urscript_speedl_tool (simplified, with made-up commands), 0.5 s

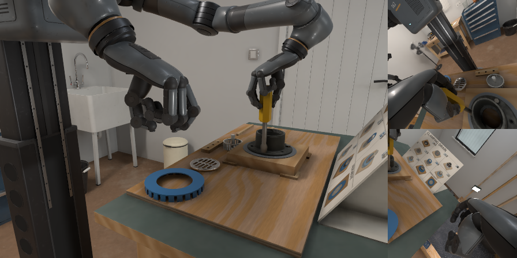R -48 115 389, 0 100 0, 96 -1 -27, 9, tips 17 29 107, 25 64 109, 6 44 75, -13 40 67. L 192 127 712, 1 100 0, 100 -1 7, 20, tips 17 -28 123, 25 -63 124, 6 -66 125, -14 -43 56. Base. Camera 319, 0 27 96, 100 0 0

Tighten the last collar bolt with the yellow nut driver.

right: speedl(in_tool([0.000, 0.000, 0.000, 0.00, 0.00, 0.00]), a=5)
right: rq_move(231)
right: set_thumb([0.000, 0.000, 0.000])
right: set_index([0.000, 0.000, 0.000])
right: set_middle([0.000, 0.000, 0.000])
right: set_ring([0.000, 0.000, 0.000])
left: speedl(in_tool([-0.001, 0.000, -0.001, 0.01, -0.01, -0.49]), a=5)
left: rq_move(185)
left: set_thumb([-0.003, 0.042, 0.011])
left: set_index([0.002, -0.023, 0.005])
left: set_middle([0.000, -0.026, 0.009])
left: set_ring([0.000, 0.000, 0.000])
set_base([0.000, 0.000, 0.000])
